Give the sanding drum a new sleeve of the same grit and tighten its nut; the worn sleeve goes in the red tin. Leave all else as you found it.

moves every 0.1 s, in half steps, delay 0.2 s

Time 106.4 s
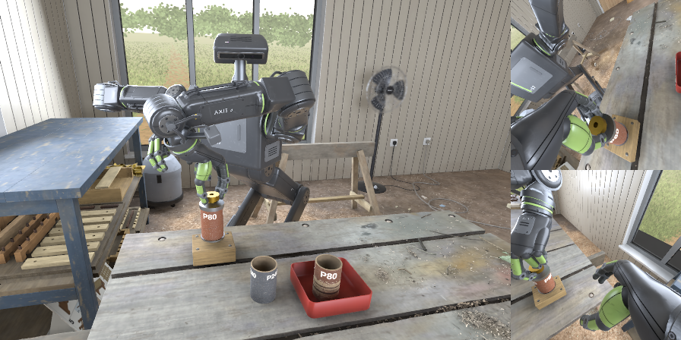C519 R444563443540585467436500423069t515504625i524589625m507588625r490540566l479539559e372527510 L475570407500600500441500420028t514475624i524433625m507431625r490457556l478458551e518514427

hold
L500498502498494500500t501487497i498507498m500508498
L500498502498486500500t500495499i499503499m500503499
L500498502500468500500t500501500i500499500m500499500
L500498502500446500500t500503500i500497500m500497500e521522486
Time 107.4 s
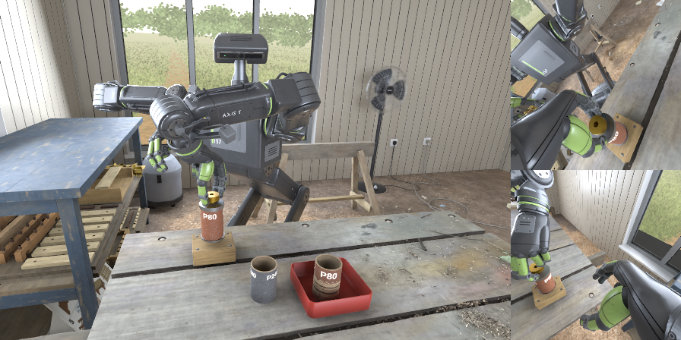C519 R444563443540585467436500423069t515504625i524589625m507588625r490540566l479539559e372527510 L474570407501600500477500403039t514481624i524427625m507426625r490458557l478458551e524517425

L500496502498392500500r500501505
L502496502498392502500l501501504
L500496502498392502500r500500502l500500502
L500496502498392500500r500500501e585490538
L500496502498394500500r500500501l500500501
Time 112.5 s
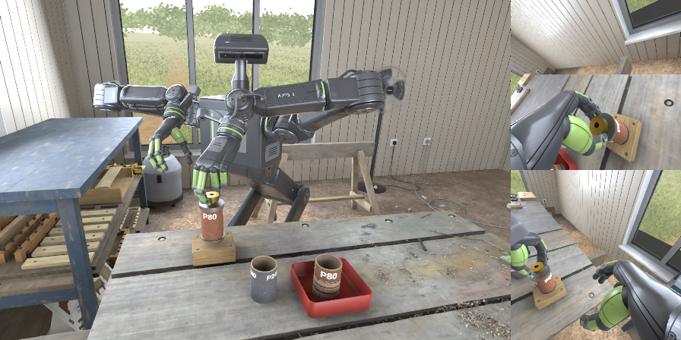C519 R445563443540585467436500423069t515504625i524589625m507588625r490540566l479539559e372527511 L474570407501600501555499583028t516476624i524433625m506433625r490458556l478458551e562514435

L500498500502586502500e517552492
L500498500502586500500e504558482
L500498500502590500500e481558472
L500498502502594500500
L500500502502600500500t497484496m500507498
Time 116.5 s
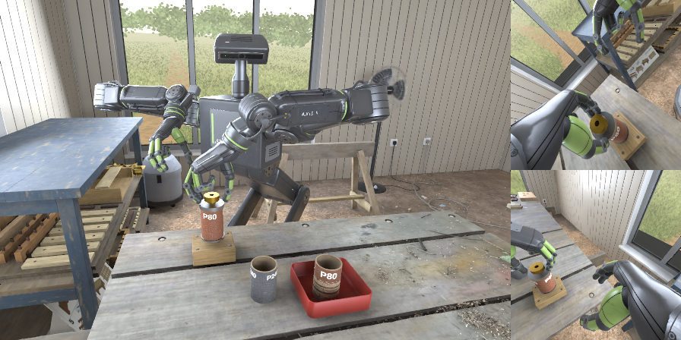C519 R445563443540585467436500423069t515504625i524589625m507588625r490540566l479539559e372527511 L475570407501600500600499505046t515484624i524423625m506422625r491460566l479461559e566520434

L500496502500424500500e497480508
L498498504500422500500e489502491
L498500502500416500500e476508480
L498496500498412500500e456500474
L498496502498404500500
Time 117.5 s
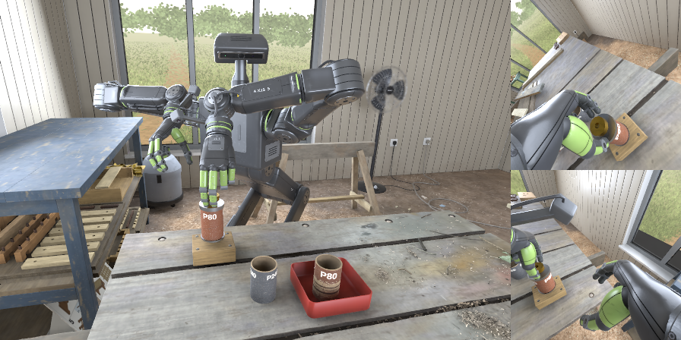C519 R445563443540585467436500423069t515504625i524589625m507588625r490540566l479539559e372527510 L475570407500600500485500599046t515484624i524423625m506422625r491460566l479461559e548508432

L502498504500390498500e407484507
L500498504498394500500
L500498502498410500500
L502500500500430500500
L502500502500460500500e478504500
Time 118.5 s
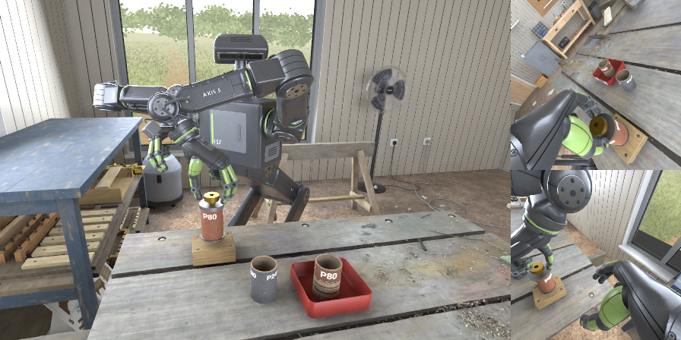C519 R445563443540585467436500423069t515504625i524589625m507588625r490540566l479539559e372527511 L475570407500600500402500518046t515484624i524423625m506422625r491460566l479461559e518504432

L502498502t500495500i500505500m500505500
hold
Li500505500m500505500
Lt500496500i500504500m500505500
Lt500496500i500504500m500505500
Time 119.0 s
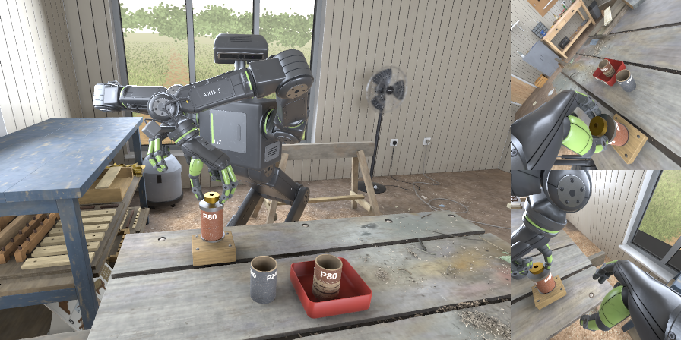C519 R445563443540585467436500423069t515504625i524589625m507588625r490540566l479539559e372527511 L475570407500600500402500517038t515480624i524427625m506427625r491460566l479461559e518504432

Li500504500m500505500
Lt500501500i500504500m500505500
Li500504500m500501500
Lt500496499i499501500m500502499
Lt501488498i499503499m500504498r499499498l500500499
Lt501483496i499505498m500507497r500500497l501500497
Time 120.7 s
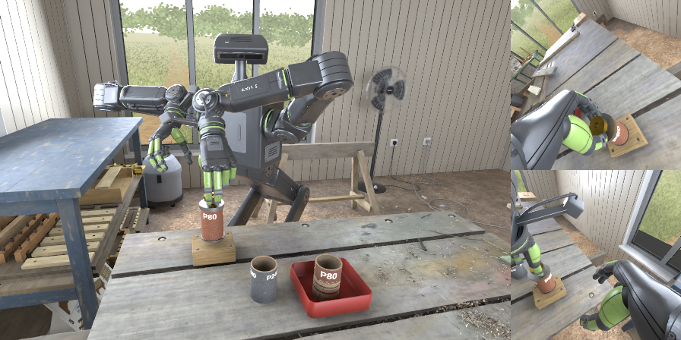C519 R445563443540585467436500423069t515504625i524589625m507588625r490540566l479539559e372527511 L475570407500600500480500598028t516476624i523433625m506433625r491460558l479460552e544505433

L502496502500600500500
L502496500502594500500
L500498500502588500500r500498499l500499499
L500498500500586500500
L500498500502584500500e511548489
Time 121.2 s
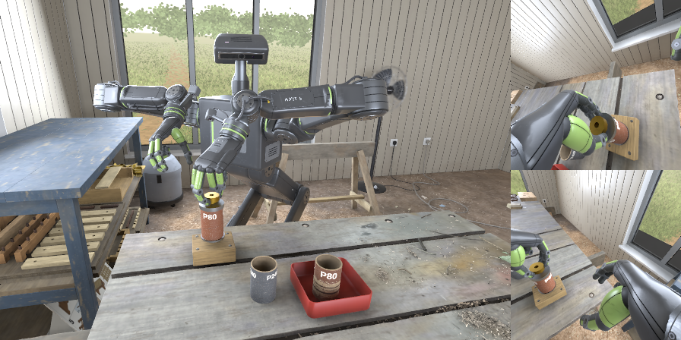C519 R445563443540585467436500423069t515504625i524589625m507588625r490540566l479539559e372527511 L474570407501600500562500578028t516476624i524432625m506433625r490459556l478459551e566519435

L500498500502586500500e492558477
L500498500504590500500e475556470
L500500500504596500500
L500500500504602500500t497484496
L500500502502606498500
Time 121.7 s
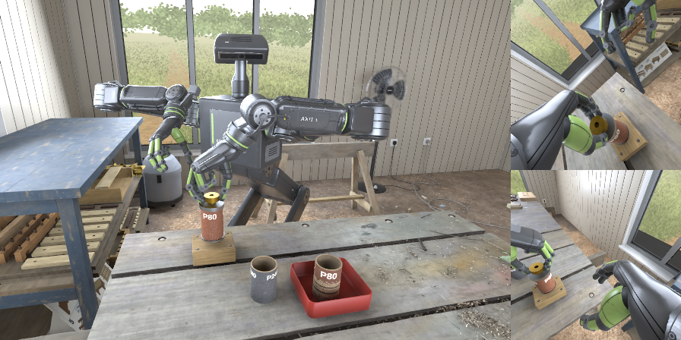C519 R445563443540585467436500423069t515504625i524589625m507588625r490540566l479539559e372527511 L474570407501600499600499500028t517476624i524432625m506433625r490457556l478458551e567532431

L500500502502606498500e411502466
L500500502504606498500
L500500502504608498500e396490476
L500500502502602498500
L500500502502586498500
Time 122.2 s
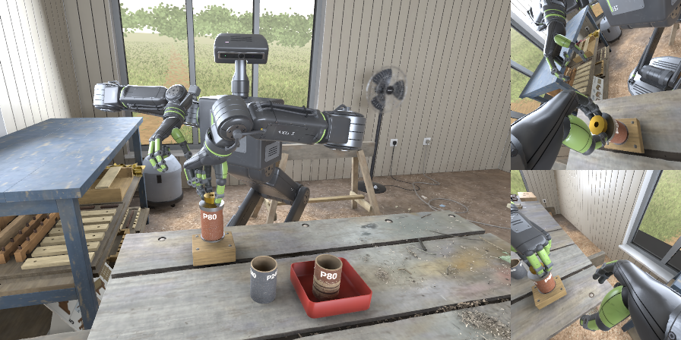C519 R445563443540585467436500423069t515504625i524589625m507588625r490540566l479539559e372527510 L475570407500600499558499418028t516475624i524432626m506432625r490457556l478458551e547535422

L500500502502576498500e434478500
L498500504500574498500e439436512
L498500504500574498500e436414522
L500498502500574498500e435418528
L500498502500574498500e441432531
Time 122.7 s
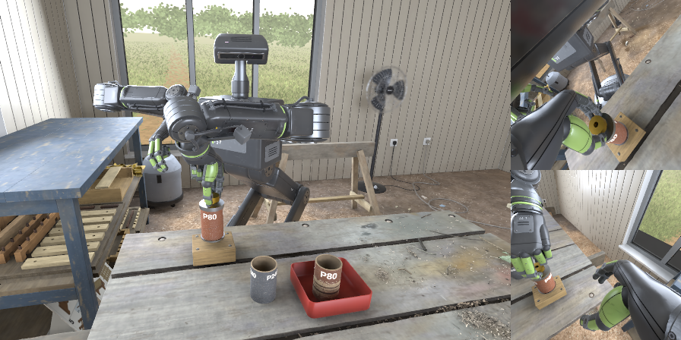C519 R445563443540585467436500423069t515504625i524589625m507588625r490540566l479539559e372527510 L475570407499600500481499402028t515475624i524432625m506432625r490457556l478458551e528527421

L500498502500570498500e453454526
L500498502502550498500
L500498502502524498500
hold
hold
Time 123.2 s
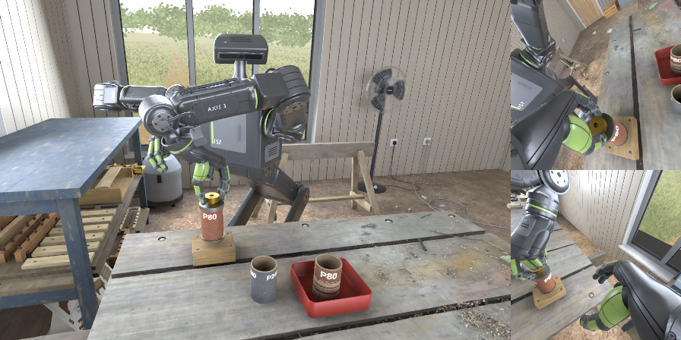C519 R444563443540585467436500423069t515504625i524589625m507588625r490540566l479539559e372527510 L475570407500600500428500431028t514475624i524432625m506432625r490457556l478458551e516513428

L502498502498498500500t500486496
L502498502498494500500t500493499i500504499m500504499e498494502
L500498502500486500500t501500500i500499500m500499500
L500498502500468500500t500502500i500497500m500497500
L500498502500446500500t500504500i500495500m500496500e524526484
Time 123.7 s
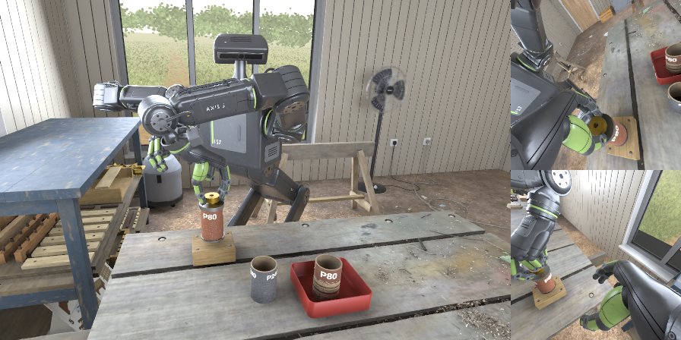C519 R445563443540585467436500423069t515504625i524589625m507588625r490540566l479539559e372527511 L475570407500600500427500431029t514476624i524433625m506432625r490457556l478458551e516512428

L500500502500422500500t501508500i500491500m500492500r500502502l500501502
L502500502498402500500i500493500r500501504l500501503e562530482
L502498502498394500500t501504500m500496500r500502507l501502506e580530485
L502498502500392500500l500501504e595534493
L500498504500392500500r500500504e602536499
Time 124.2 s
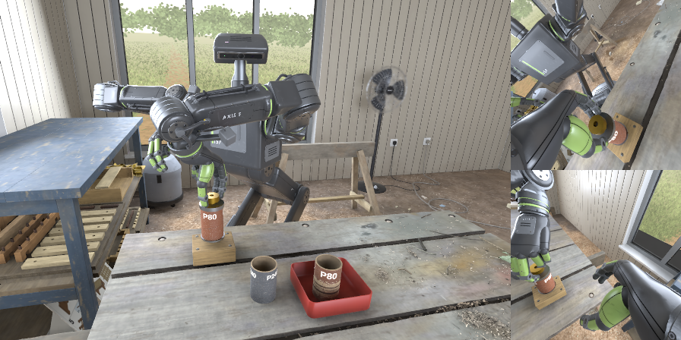C519 R444563443540585467436500423069t515504625i524589625m507588625r490540566l479539559e372527510 L474571407500600500477500403045t514483624i524423626m506424625r490458558l478459552e524517425

L500496502498392500500r500500502l500500502
L500496502498392500500t500499500r500500502
L500496502498392500500r500500502
L500496502498392500500r500500502l501500501e587492538
L500496502498394502500r500501501
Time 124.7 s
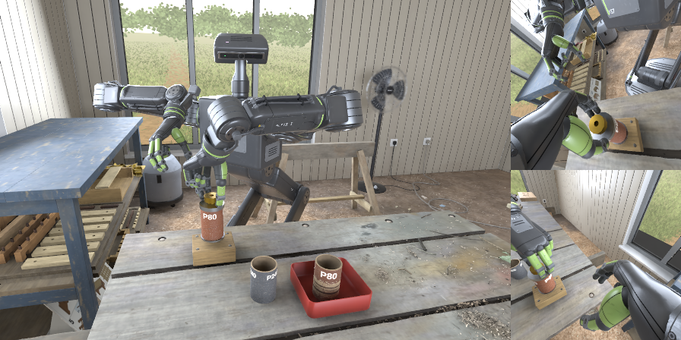C519 R445563443540585467436500423069t515504625i524589625m507588625r490540566l479539559e372527511 L475571407501600500570500429047t515484624i524422625m506422626r490459564l478460557e550523426

L500496504498402502500r500501501l500500501e555480537
L498496504498412502500l500501501
L498496504500418500500e518462528
L500498504500422500500e504464520
L498496502500424500500e497482508
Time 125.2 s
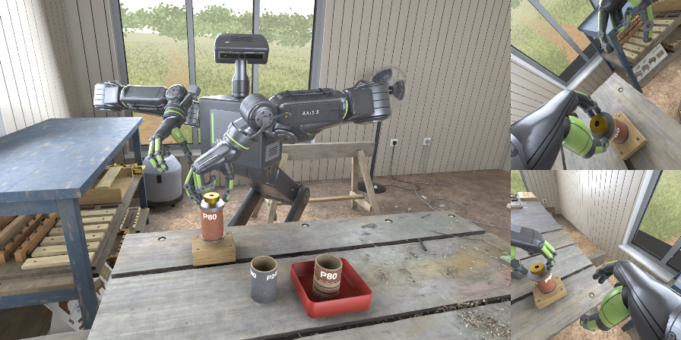C519 R445563443540585467436500423069t515504625i524589625m507588625r490540566l479539559e372527511 L475571407500600500599500513046t515484624i524422625m506423626r490460566l478460559e568519435

L498496502500422500500e487502491
L498496502498418500500e474506479
L498496500498412500500e456500474
L498498500498404500500
L498498502500396500500
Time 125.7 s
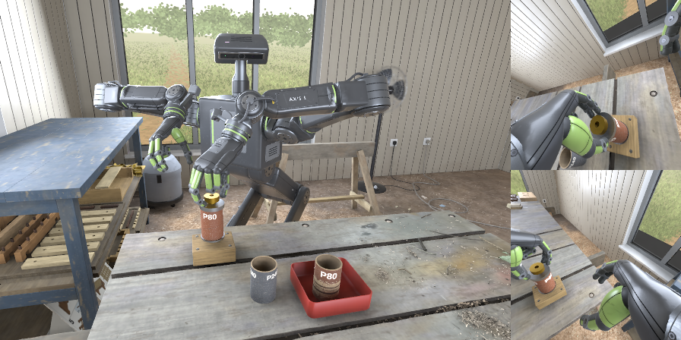C519 R445563443540585467436500423069t515504625i524589625m507588625r490540566l479539559e372527510 L475571407501600501565499576046t515484624i524422625m506423626r490460566l478461559e566516436

L498496504500392500500
L498498502498390500500e390454494
L500500502498390498500
L502498502500390498500e397472502
L502498502500392500500
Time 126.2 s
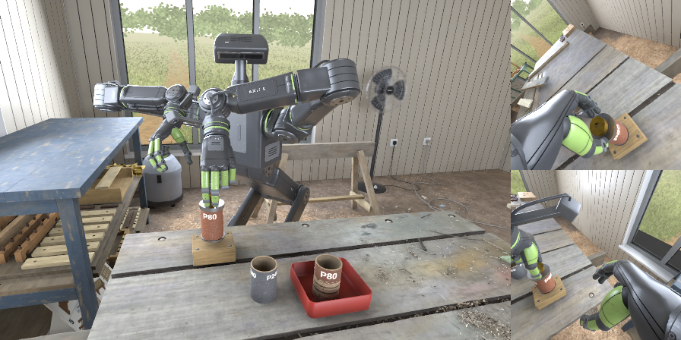C519 R445563443540585467436500423069t515504625i524589625m507588625r490540566l479539559e372527510 L475570407500600500475500597046t515484624i524422625m506423626r490460566l478461559e543507431

L500498502498394500500e421498503
L500500502500410498500
L500498502500430500500
L502498502500460500500
hold
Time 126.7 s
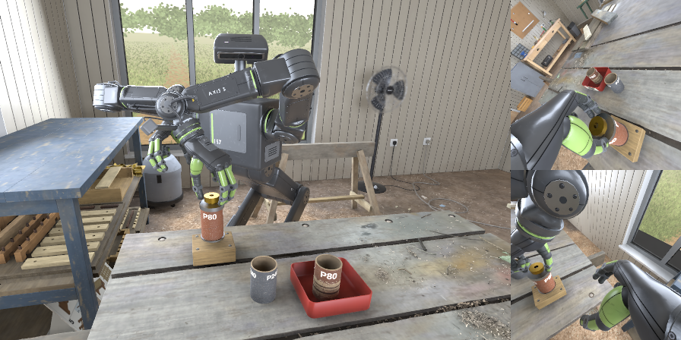C519 R444563443540585467436500423069t515504625i524589625m507588625r490540566l479539559e372527510 L475570407500600500406500534046t515484624i524422625m506423626r490460566l478461559e521504432

hold
hold
Lt500495500i500505500m500505500
hold
Lt500495500i500505500m500505500
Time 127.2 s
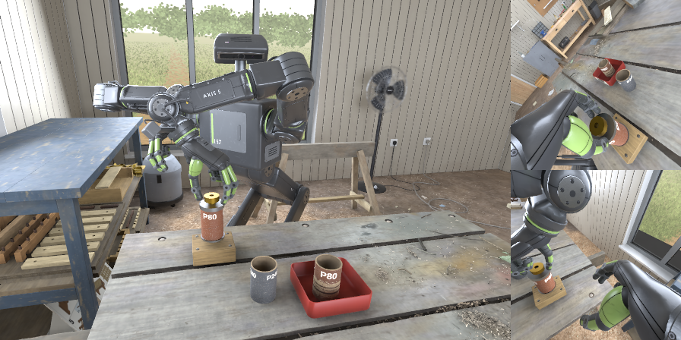C519 R445563443540585467436500423069t515504625i524589625m507588625r490540566l479539559e372527511 L475570407500600500402500517046t515483624i524422625m506423626r490460566l478461559e518505431

Lt500496500i500505500m500505500
Lt500496500i500505500m500505500
Lt500501500i500505500m500505500
Li500505500m500506500
Lt500496499i500502499m500502499
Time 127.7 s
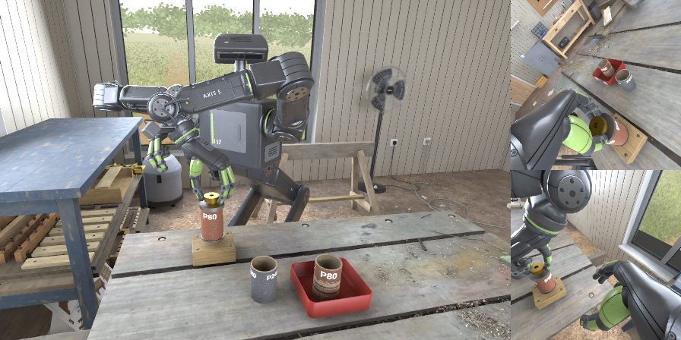C519 R445563443540585467436500423069t515504625i524589625m507588625r490540566l479539559e372527511 L475570407500600500402500518032t515478625i524431626m506431626r490460566l478461559e518505431

Lt501488498i499504499m500504498r500499498l501500499
Lt502482496i499506498m500506497r500500497l501500497
L500498502500506500500t502481496i499508498m500508497
L500498502500540500500i499509498m500509497r500500497l501500497
L500496502500578502500r500500497l501499497e540484506
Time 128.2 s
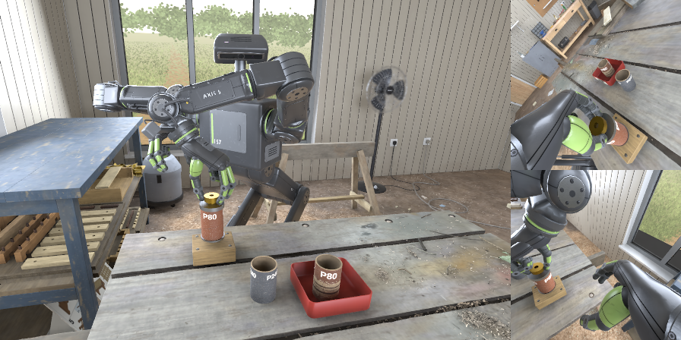C519 R444563443540585467436500423069t515504625i524589625m507588625r490540566l479539559e372527511 L475571407500600500402500518029t515476624i524432625m506432625r490460564l479461557e518505431

L502496502500596502500r500500497
L500496502500600500500t500483496r500500497l500500498
L500496500500600500500r500500497l500500498e578504503
L500496500500598500500
L500496502500598500500
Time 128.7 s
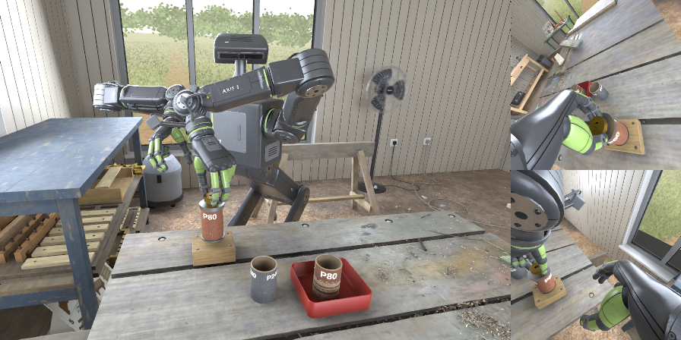C519 R445563443540585467436500423069t515504625i524589625m507588625r490540566l479539559e372527511 L475571407500600500441500581028t516476624i524433625m506433625r491460560l479460554e530503432

L500496502502600500500r499499498l500499499e598534505
L500496502502600500500
L500496502500598500500
L502498502500594502500e577554513
L502498502500592502500t499483495r500498499l500499499
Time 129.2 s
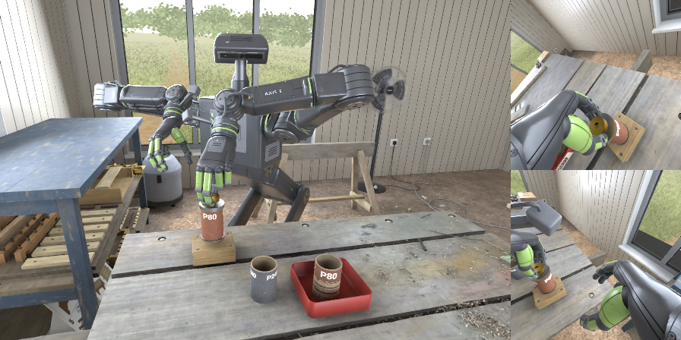C519 R445563443540585467436500423069t515504625i524589625m507588625r490540566l479539559e372527511 L474571407501600501530499595028t516476625i524433625m506433625r490459557l479459552e555511433

L502498502500590500500
L500498500502588500500
L500498500502586500500e505550486
L500498500502588500500e492558477
L502498500502586500500
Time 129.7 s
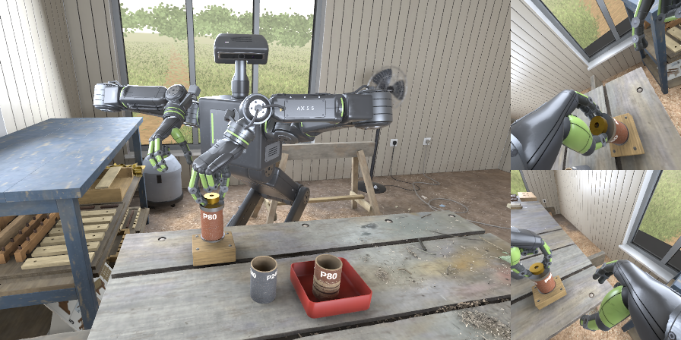C519 R445563443540585467436500423069t515504625i524589625m507588625r490540566l479539559e372527511 L474571407500600500591500541028t516476624i524433625m506433625r490458556l478458551e569523435

L500498500502578500500
L500498502502560500500t497484496
L500498502502532498500
L500498500502510498500
hold
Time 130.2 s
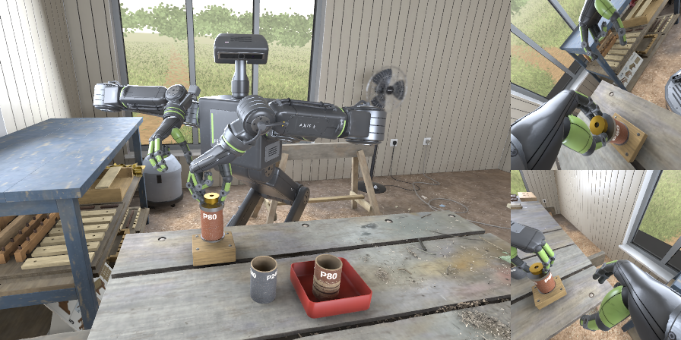C519 R445563443540585467436500423069t515504625i524589625m507588625r490540566l479539559e372527511 L474571407499600499597500476028t517476624i524432626m506433625r490458556l478458551e564532430

hold
L500498500502502498500t497480495i498511497m500510497
L500498500502508498500t498471490i497516495m500514494
L500498500502530498500t498470489i497517494m500515493
L500500500502552498500t499470489
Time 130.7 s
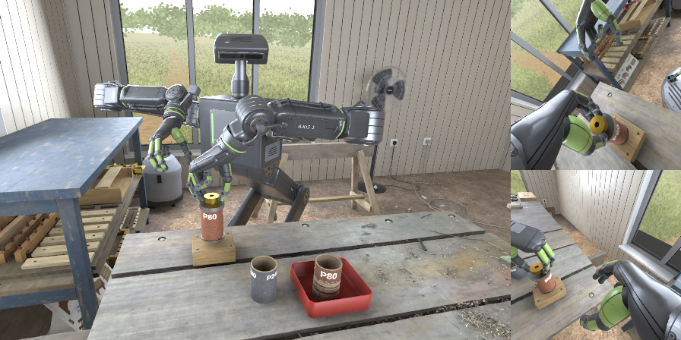C519 R445563443540585467436500423069t515504625i524589625m507588625r490540566l479539559e372527510 L475571407499600500596500472028t516475624i524432626m506433626r490458556l478458551e563533429

L500500500502562498500
L500498502502564498500m499516494e444498479
L500498502502564498500
L500500502500564498500
L500500502500566498500
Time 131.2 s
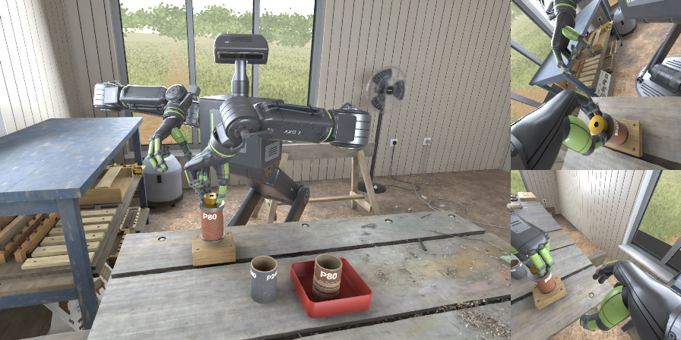C519 R445563443540585467436500423069t515504625i524589625m507588625r490540566l479539559e372527510 L475571407500600500572500430027t515474624i524432625m506432625r490458556l478458551e554533425

L500498502502566498500e437496488
L500498502502566498500
L500498502502564498500
L500498502500566498500e442494497
L502498502500484500500t496471489i498519494
